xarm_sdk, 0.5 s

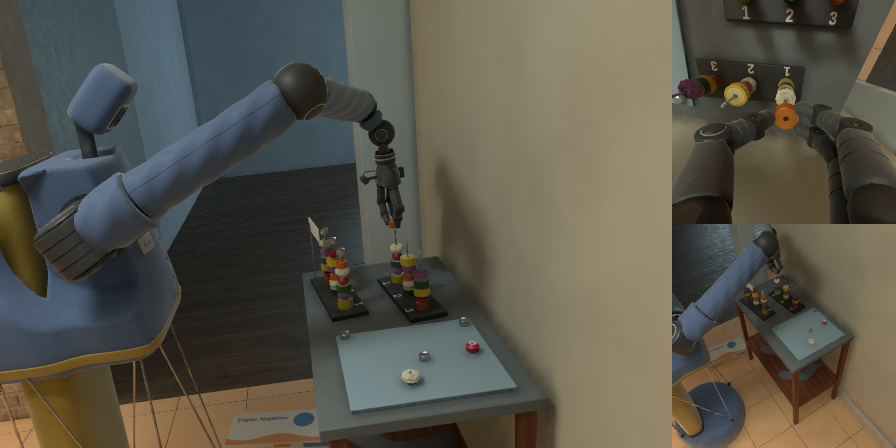R 818 209 222, 8 0 -100, -16 99 -1, 23, tips 0 -23 176, 15 23 178, -15 22 178. Base. Camera 556 -1370 736, 5 95 -31, 99 -8 -9
arm.set_servo_cartesian([818.1, 208.6, 221.7, -179.4, 4.3, -171.0])
arm.set_gripper_position(128)
arm.move_thumb(0.0, -22.9, 176.2)
arm.move_index(15.2, 22.6, 177.6)
arm.move_middle(-15.2, 22.4, 177.6)
base.move(0.0, 0.0, 0.0)

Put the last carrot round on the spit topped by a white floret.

arm.set_servo_cartesian([819.1, 208.0, 184.9, -179.4, 4.3, -171.0])
arm.set_gripper_position(47)
arm.move_thumb(0.0, -14.3, 173.4)
arm.move_index(15.2, 16.0, 175.8)
arm.move_middle(-15.2, 15.8, 175.8)
